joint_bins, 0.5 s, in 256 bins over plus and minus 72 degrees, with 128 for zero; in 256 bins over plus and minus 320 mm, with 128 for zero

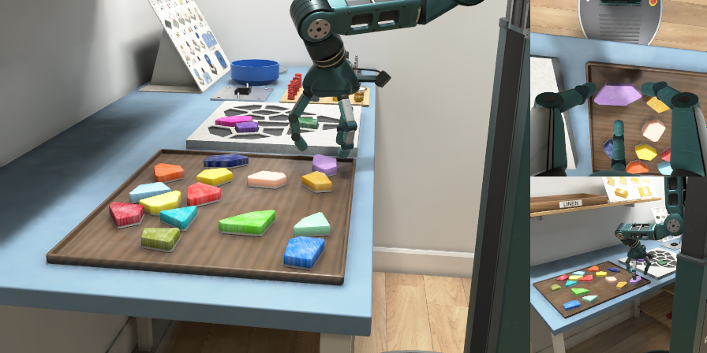R joints -17 -15 99 -29 -112 -49, 241 -4 58, 0 0 -100, 48 88 0, 77, tips 0 -46 153, 40 23 153, -40 23 152. Torso joints 834. Base. Camera 262 1184 395, 8 -94 -32, -100 -8 0

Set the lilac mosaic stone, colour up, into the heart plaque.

127 130 119 130 135 133 115 128 130 128 126 127 128 130 127 128 128 128 128 128
